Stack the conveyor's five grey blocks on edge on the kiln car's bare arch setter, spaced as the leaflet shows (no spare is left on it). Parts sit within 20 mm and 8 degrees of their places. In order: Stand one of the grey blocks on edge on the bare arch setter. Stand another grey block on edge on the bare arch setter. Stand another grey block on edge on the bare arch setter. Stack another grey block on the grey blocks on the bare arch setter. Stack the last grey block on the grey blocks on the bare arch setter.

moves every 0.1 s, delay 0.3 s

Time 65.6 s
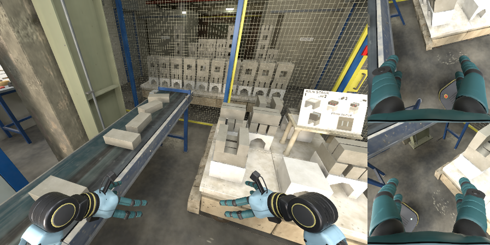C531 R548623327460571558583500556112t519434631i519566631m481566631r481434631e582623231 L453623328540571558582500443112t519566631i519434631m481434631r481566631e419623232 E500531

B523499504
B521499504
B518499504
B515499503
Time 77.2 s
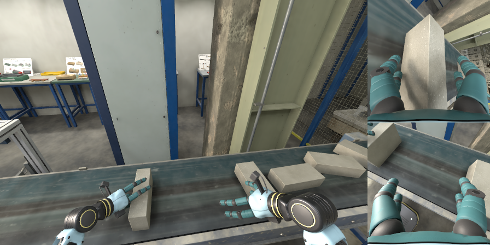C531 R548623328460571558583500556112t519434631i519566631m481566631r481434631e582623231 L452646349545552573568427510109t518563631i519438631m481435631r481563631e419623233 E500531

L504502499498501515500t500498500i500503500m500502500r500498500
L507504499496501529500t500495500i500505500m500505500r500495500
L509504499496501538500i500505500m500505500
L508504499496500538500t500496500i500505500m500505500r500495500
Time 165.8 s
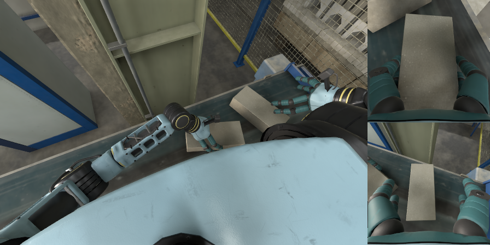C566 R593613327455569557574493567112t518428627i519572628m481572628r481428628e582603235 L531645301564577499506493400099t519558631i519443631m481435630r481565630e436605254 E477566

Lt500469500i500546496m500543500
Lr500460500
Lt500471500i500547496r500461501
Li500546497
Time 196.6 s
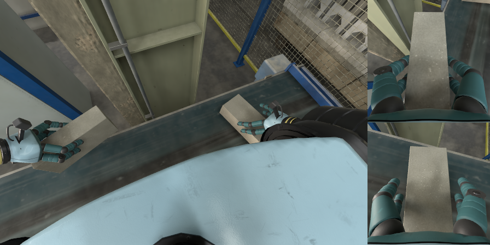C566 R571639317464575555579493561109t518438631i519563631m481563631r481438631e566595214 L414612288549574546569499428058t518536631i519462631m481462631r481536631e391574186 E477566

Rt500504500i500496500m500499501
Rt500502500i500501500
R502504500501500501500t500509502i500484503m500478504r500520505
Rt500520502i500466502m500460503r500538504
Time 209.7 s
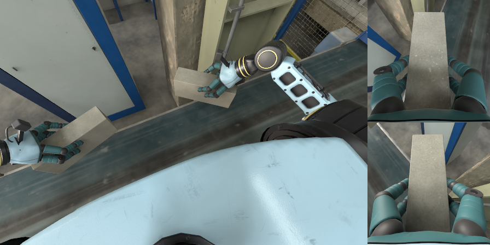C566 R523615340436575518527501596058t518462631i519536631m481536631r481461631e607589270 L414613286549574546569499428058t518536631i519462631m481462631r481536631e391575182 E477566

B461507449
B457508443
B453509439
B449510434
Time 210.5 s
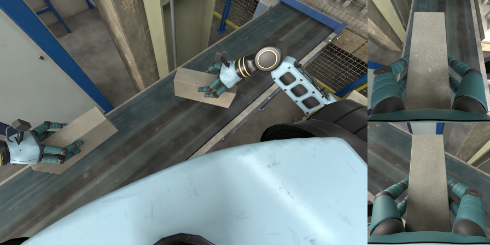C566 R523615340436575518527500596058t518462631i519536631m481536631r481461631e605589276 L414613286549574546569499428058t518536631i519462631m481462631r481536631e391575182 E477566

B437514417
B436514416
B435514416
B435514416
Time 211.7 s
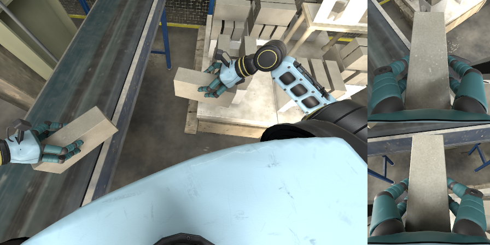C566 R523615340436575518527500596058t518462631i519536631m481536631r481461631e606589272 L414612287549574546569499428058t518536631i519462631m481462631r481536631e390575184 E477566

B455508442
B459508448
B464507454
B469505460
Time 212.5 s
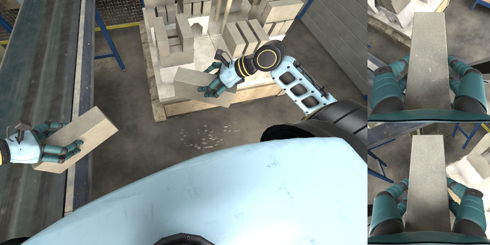C566 R523615341436575518527500596058t518462631i519536631m481536631r481461631e606589276 L414613287549574546569499428058t518536631i519462631m481462631r481536631e391575184 E477566

B496501494
B503499495
R502491497 B510495489
B516491481
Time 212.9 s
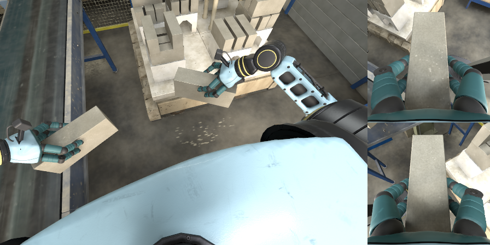C566 R523615341436575518527500596058t518462631i519536631m481536631r481461631e607589273 L414613287549574546569499428058t518536631i519462631m481462631r481536631e390574184 E477566

B522487472
B528483464
B533480457
B538476450
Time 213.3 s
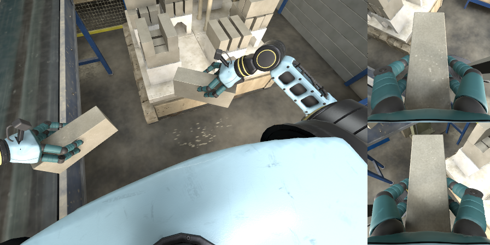C566 R523614341436575518527500596058t518461631i519536631m481536631r481461631e607589273 L414613287549574546569499428058t518536631i519462631m481462631r481536631e392574183 E477566

B543473444
B547470438
B551468433
B554465429
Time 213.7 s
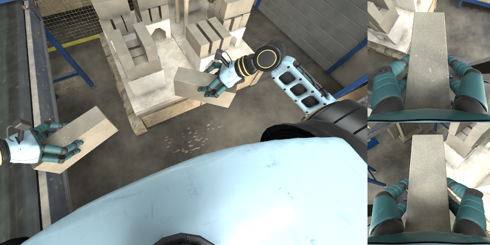C566 R523615341436575518527500596058t518461631i519536631m481536631r481461631e606589272 L414613287549574546569499428058t518536631i519462631m481462631r481536631e392574179 E477566

B557463425
B559462422
B560461421
B560460420
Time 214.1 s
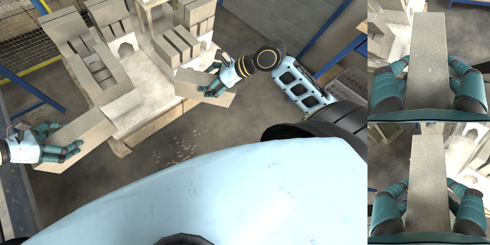C566 R523615341436575518527500596058t518462631i519536631m481536631r481461631e608589272 L414613287549574546569499428058t518536631i519462631m481462631r481536631e392574184 E477566

B561460419
B560461420
B559462422
B557463424
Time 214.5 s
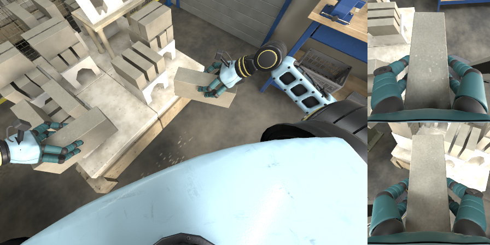C566 R523615340436575518527500596058t518462631i519536631m481536631r481461631e608589271 L414613286549574546569499428058t518536631i519462631m481462631r481536631e392575183 E477566

B555464428
B552466432
B549469436
B544472442
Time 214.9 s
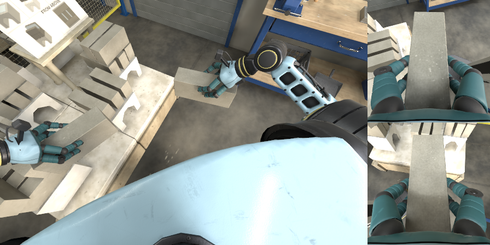C566 R523615340436575518527500596058t518462631i519536631m481536631r481461631e608589271 L414613286549574546569499428058t518536631i519462631m481462631r481536631e392575183 E477566

B540476448
B535479455
B529482462
L498491493501500500500 B523486470
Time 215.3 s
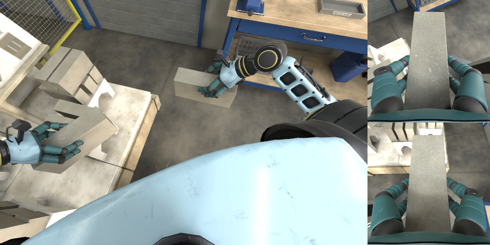C566 R523615340436575518527500596058t518462631i519536631m481536631r481461631e606589270 L414613286549574546569499428058t518536631i519462631m481462631r481536631e392575177 E477566

B518490478
B511494486
B505497493
hold
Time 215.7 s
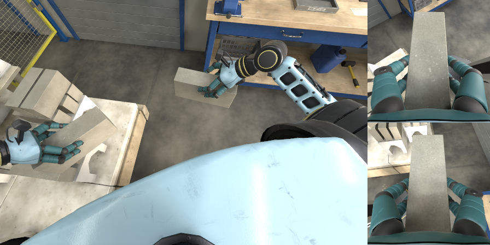C566 R523615339436575518527500596058t518462631i519536631m481536631r481461631e606589270 L414612286549574546569499427058t518536631i519462631m481462631r481536631e391575180 E477566

L499491492
hold
hold
hold
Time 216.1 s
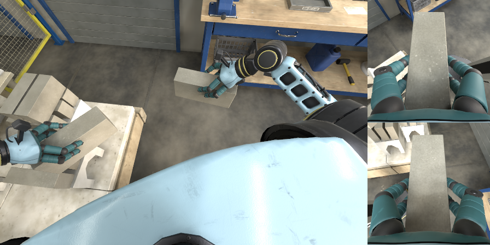C566 R523615340436575518527500596058t518462631i519536631m481536631r481461631e607589271 L414612286549574546569499428058t518536631i519462631m481462631r481536631e391575183 E477566

hold
hold
hold
R502498495 L500491493 E501499
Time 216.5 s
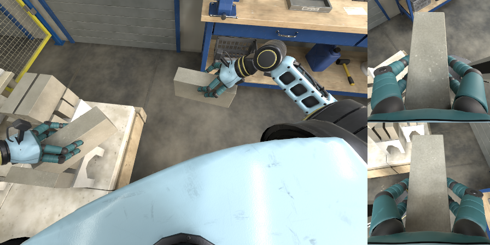C566 R523615340436575518527500596058t518462631i519536631m481536631r481461631e607589272 L414613287549574546569499428058t518536631i519462631m481462631r481536631e391575183 E477566

E516494
R502497497500500500500 E545485
L500491496 E578474
R504490496 E602466
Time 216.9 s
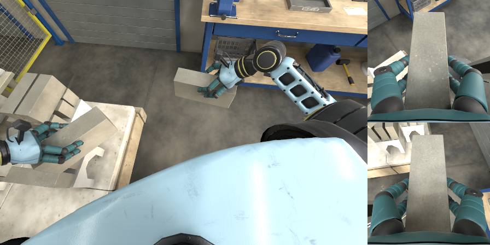C566 R523616340436575518528500596058t518462631i519536631m481536631r481461631e607590272 L414613287549574546569499427058t518536631i519462631m481462631r481536631e391575184 E477566

E608464
E593469
E561480
hold
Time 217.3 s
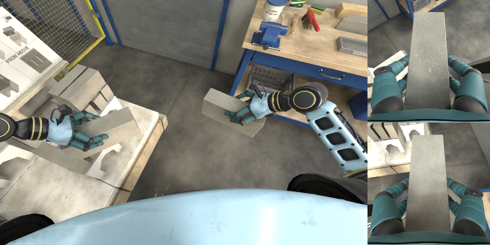C560 R555618326446575537557500582058t518462631i519536631m481536631r481461631e613591234 L435614310561574527542499409058t518536631i519462631m481462631r481536631e380576219 E496560

hold
hold
hold
hold
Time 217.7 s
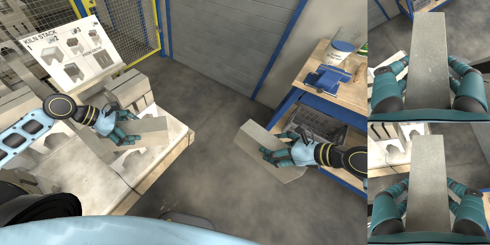C555 R577620307457575550576500565058t518462631i519536631m481536631r481461631e609593204 L457616323566574511517499401058t518536631i519462631m481462631r481536631e380578250 E511555

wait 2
B503508500
B508522500
B513536501
B515542501
B514538501
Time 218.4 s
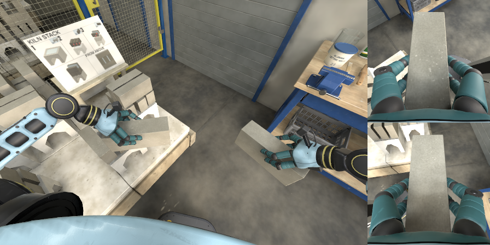C555 R577620307457575551577500564058t518462631i519536631m481536631r481461631e608593203 L457616323566574510516499401058t518536631i519462631m481462631r481536631e379578252 E512554

B510526501
hold
hold
hold
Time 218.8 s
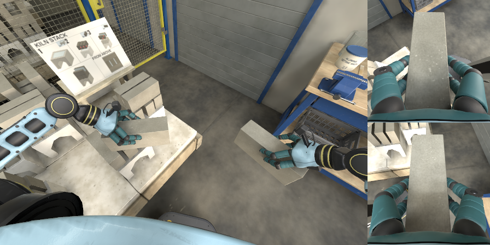C555 R578619306458576550577500564058t518461631i519536631m481536631r481461631e611593202 L458616323567574510516499401058t518536631i519462631m481462631r481536631e382578250 E512554

hold
hold
hold
hold
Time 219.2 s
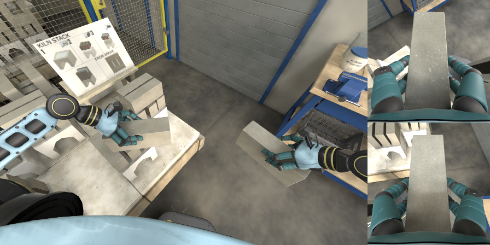C555 R578620306457575551577500564058t518462631i519536631m481536631r481461631e608593202 L458615323566575510516500401058t518536631i519462631m481462631r481536631e380578251 E512554

hold
hold
hold
hold
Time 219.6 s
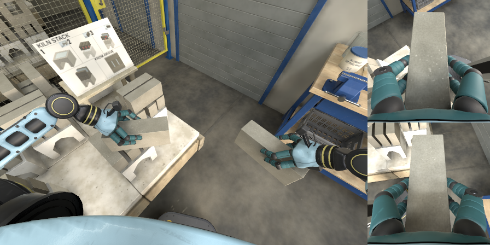C555 R578619306458575550577500564058t518462631i519536631m481536631r481461631e610593202 L458616323566574510516499401058t518536631i519462631m481462631r481536631e382578250 E512554

hold
R498498497 L492492499501499499500
L487492501501497499500
L476493509501493499500
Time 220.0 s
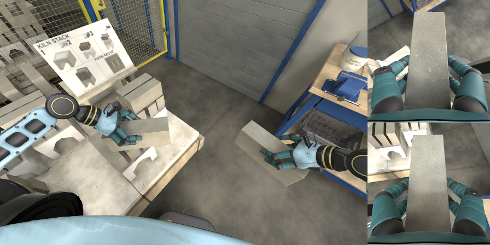C555 R577620307457575551577500564058t518462631i519536631m481536631r481461631e608593203 L458616323566574510516499401058t518536631i519462631m481462631r481536631e380578251 E512554

L464495518500489499500
L452497527501485499500
L446498531501482499500
L443498533501481500500e500500503
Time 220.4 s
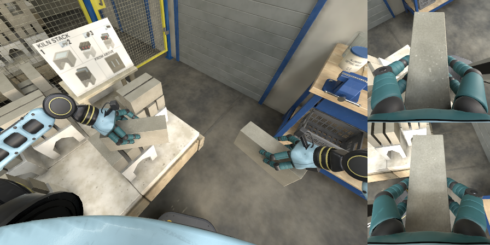C555 R577622307458575550577500564058t518462631i519536631m481536631r481461631e608593202 L455616325566574512519499402058t518537631i519462631m481462631r481536631e381579249 E512554

L443497532501481500500e499497507
L444497532502481500500e498495511
L445496532502481500500
L443496533502481500500
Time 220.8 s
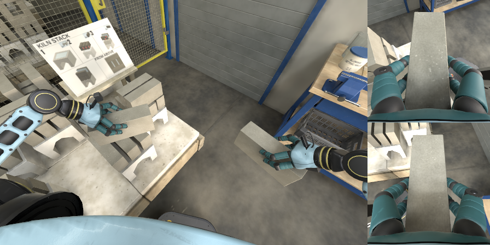C555 R577621307458575550577500564058t518462631i519536631m481536631r481461631e609593202 L438618337563574525539499408058t518536631i519462631m481462631r481536631e382581248 E512554

L442496534502480500500
L446499532502481500500
L453503527502483500500
L466511517502488500500
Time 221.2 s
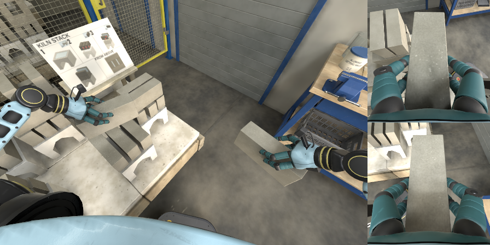C555 R578621306458575551577500564058t518462631i519536631m481536631r481461631e609593202 L421621349557573537556499417058t518536631i519462631m481462631r481536631e382580251 E512554

L479520508502492501500
L490529501
L496534497
L499533496
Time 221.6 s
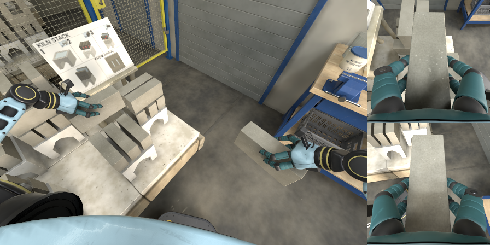C555 R578621306458575550577500564058t518462631i519536631m481536631r481461631e609593201 L401626362547573550574498432058t518536631i519462631m481462631r481536631e383580257 E512554

L500530495
L500518495e509512511
L499506495e505506509
L499495495e501501507
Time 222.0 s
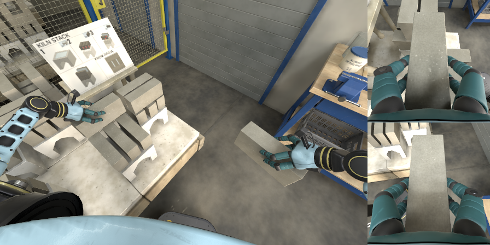C555 R578621306458575550577500564058t518462631i519536631m481536631r481461631e609593201 L399642364545573551576499435058t518536631i519462631m481462631r481536631e387586260 E512554

Le499498504
hold
hold
hold
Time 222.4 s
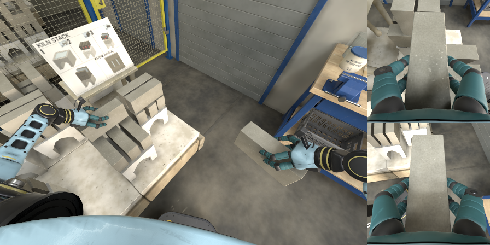C555 R578621306458575550577500564058t518462631i519536631m481536631r481461631e609593201 L399650364545573551576499435058t518536631i519462631m481462631r481536631e390590262 E512554

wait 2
L500488493
L501487492
L501486491
L501486492
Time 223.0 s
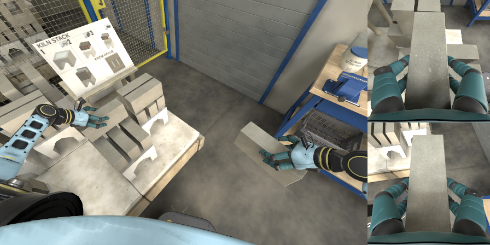C555 R578622306458575550577500564058t518462631i519536631m481536631r481461631e609593201 L399651364545573551576499435058t518536631i519462631m481462631r481536631e390590262 E512554

hold
hold
hold
L500491495
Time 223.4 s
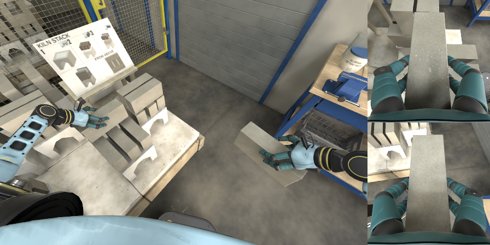C555 R578622306458575550577500564058t518462631i519536631m481536631r481461631e609593201 L399650364545573552576500435058t518536631i519462631m481462631r481536631e389589261 E512554

L501493495502500499500
L502497495
L502501496502500499500
L502504496
L501505496502501499500
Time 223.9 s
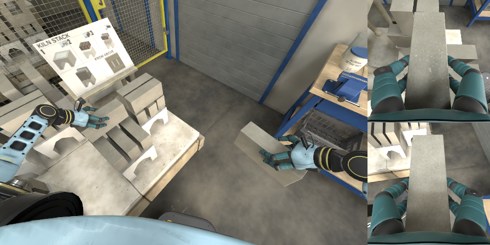C555 R578622306458575550577500564058t518462631i519536631m481536631r481461631e609593201 L399650364545573552576500435058t518536631i519462631m481462631r481536631e390589261 E512554

L500505495
L500503495
L500499494
L500496494
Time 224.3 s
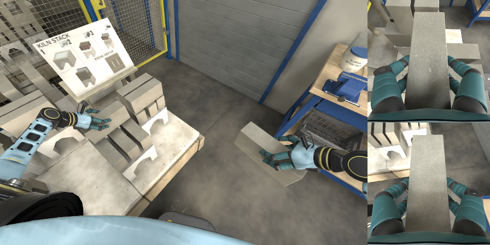C555 R578622306458575550577500564058t518462631i519536631m481536631r481461631e609593201 L400655364546572552575499434058t518536631i519462631m481462631r481536631e392592262 E512554

hold
hold
hold
L501501496500500500500t500487498i500522496m500522496r500479496
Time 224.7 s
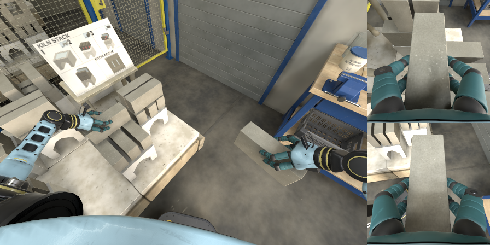C555 R578622306458575551577500564058t518462631i519536631m481536631r481461631e609593202 L400658364546572553575500434058t518536631i519462631m481462631r481536631e393594264 E512554

L501499496t499500500i500500501m500501500r500501500
L501497496t500502500i500498500m500498500r500502500
R501491497500500500500 L500494496t500504500i500497500m500497500r500504500
L500488497t501511500i500491499m500491500r500511500e493494497
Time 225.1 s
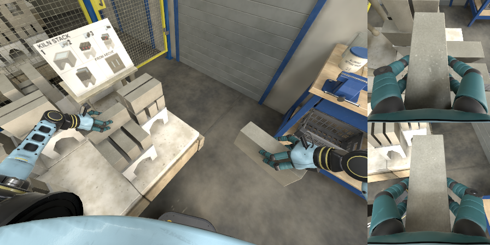C555 R577622307458575551577500564058t518462631i519536631m481536631r481461631e608593203 L400658365545572553575501434059t518537631i519461631m481461631r481537631e393594265 E512554

R500491497 L500480496t500522500i500478499m500478499r500522500e489490495
L500467495t500518500e484484491
L502454494t500512500i500488500m500488500
L511447489501501499500t500504500i500497500m500497500r500506499
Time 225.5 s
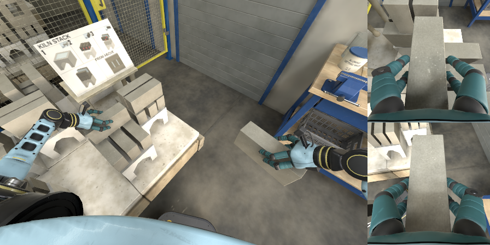C555 R577622307458575550577500564058t518462631i519536631m481536631r481461631e608593204 L400655365546572553575500434075t519545631i519454631m481454631r481544631e392593265 E512554

L522445482501503499500
L534447473501505499500
L542449468500506498500
L544453467500506498500
